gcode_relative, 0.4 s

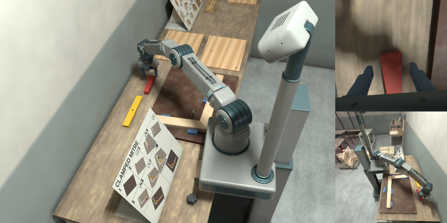R 560 -518 55, -1 -11 -99, -100 1 1, 64. Base. Camera 95 906 1346, 17 -65 -74, -98 -20 -5

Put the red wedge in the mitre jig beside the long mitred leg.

G91 G1 X-0.5 Y0.6 Z-24.2 A-0.5 B0.1 C0.3 S64.2
